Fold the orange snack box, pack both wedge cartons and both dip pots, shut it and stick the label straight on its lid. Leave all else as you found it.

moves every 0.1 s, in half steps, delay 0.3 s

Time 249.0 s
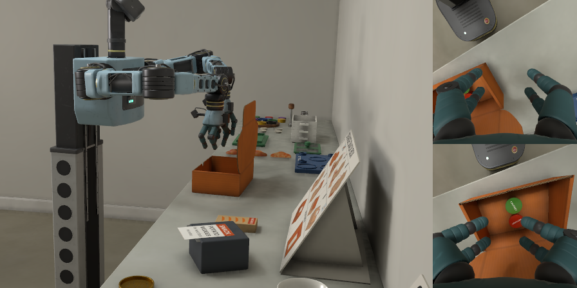C511 R499591689500600501555499583045t519469615i519530614m481531615r481469614e456532625 L506589747501600501567499574072t519544631i519456631m481456631r481544631e485524820

R456500360499578502500 L465500472500548500500
R463502359499578502500e398502437 L465500472500550500500
R473502358499578502500 L465500472500548500500
R487500356499578502500 L465500472500548500500
R499498356499578502500 L467500473500548500500
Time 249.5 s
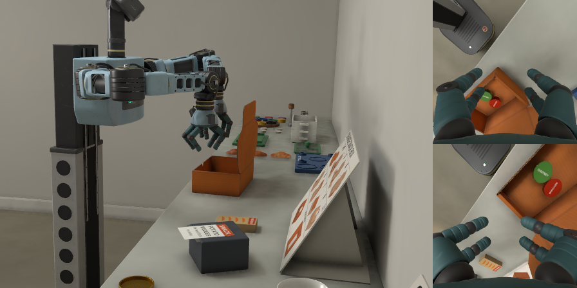C511 R491589661500600501590499543045t519469615i519530614m481531615r481469615e435533608 L499589741500600501589499546072t519544631i519456631m481456631r481544631e488524815

R508500356499578502500 L467500473499550502500
R514500357497578501500 L467500473499550502500e512494470
R519500357497578501500 L467500473499548502500
R520500358497578501500 L467500473500548500500
R521500357497578501500 L467500473500548500500
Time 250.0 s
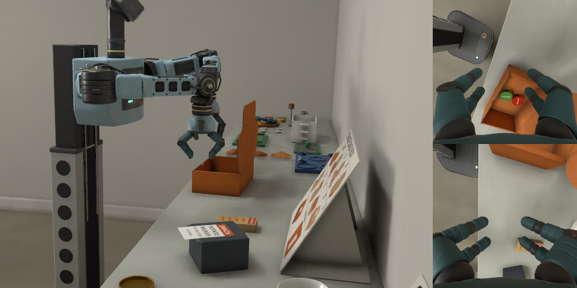C511 R491589635500600501600500495045t519469615i519530614m481531615r481469614e422534602 L493589735500600501599500516072t519544631i519456631m481456631r481544631e490524811

R519500365497574501500e510494503 L468500476500546500500
R513500402497554501500e510494503 L476498482497534501500
R506498447
R502496483496510498500
L498500504500502500500
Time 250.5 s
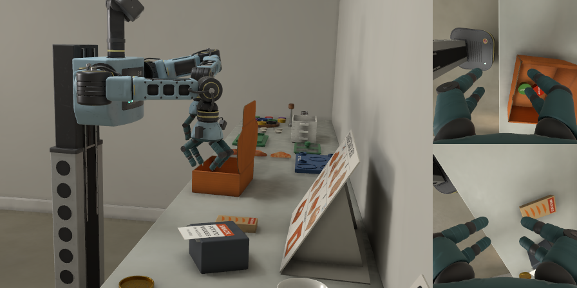C511 R496590604499600501581502441045t519469615i519530614m481531615r481469614e420534601 L486589729500600501598500480072t519544631i519456631m481456631r481544631e493523804

hold
L499500502
hold
hold
hold
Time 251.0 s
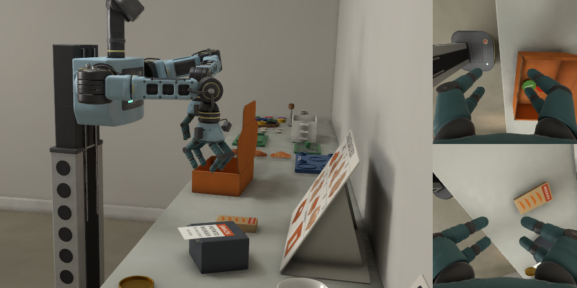C511 R496589601499600500578500438045t519469615i519530614m481531615r481469615e420534601 L486589728500600500597500477072t519544631i519456631m481456631r481544631e493524804

R499498506
hold
hold
hold
hold
Lt500503500i500497500m500497500r500503500
